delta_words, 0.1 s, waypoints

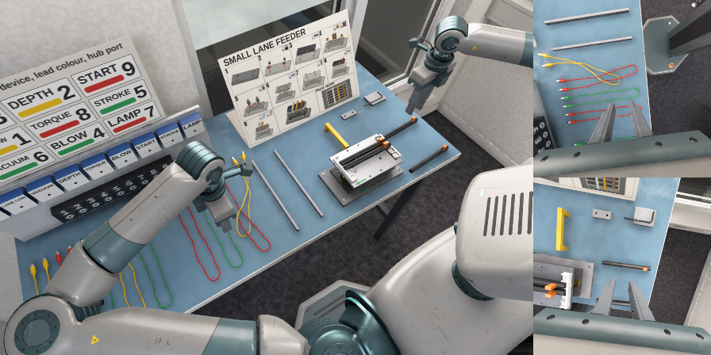R 450 770 731, 0 100 -1, 86 1 51, 30. L -142 736 326, 0 100 0, 50 0 -87, 32. Base. Camera 1775, -4 85 52, 100 4 0

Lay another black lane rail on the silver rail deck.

R right 50 down 65 away 60 tipaway 1 cw 2 tipright 1 L right 0 open 1 B501501500
